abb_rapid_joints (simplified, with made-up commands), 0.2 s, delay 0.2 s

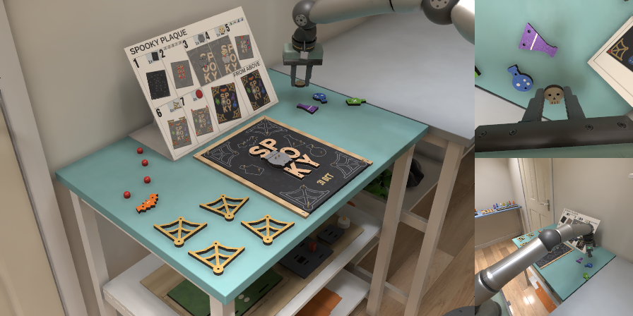R joints 9 65 25 48 -34 65 -118, 773 -25 859, 13 -13 -98, 75 67 1, 31. Torso joints 491. Base. Camera -40 1132 1537, 56 -61 -56, -74 -67 -1
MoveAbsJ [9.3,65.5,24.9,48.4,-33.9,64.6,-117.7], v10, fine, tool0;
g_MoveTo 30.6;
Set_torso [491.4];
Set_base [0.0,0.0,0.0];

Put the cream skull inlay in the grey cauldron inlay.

MoveAbsJ [-1.1,61.1,17.4,54.8,-27.8,68.6,-74.5], v300, fine, tool0;
g_MoveTo 23.0;
Set_base [0.0,0.2,0.0];
